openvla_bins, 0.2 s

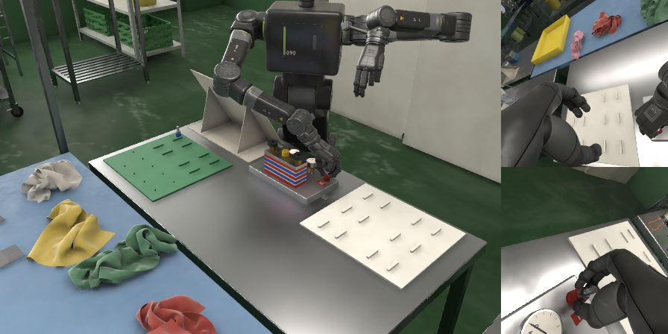R 273 23 1687, 2 86 52, 94 15 -29, 13, tips 14 31 124, 24 59 124, 6 59 124, -10 43 56, -22 42 50. L 353 -246 1503, 2 85 52, 40 -49 78, 49, tips 15 -15 124, 24 -79 125, 6 -79 125, -10 -40 66, -22 -39 59. Base. Camera 968, -2 -85 -52

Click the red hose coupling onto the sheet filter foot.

128 129 129 128 128 128 0 127 128 128 129 130 129 127 126 127 128 128 128 128 128 128 128 128 128 128 128 128 131 128 128 128 128 128 128 128 128 128 128 128 128 128 128 128 128 128 128
